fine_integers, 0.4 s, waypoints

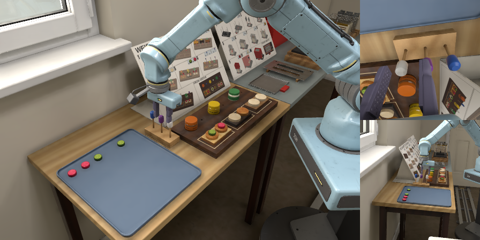R 630 -92 115, 4 3 -100, 79 -62 2, 39. Camera 586 703 647, -3 -82 -57, -100 3 0
62994,-9161,11505,-28186,-13699,-774,3909

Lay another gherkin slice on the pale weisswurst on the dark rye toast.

76003,-8005,6820,-26457,-16952,-78,3909
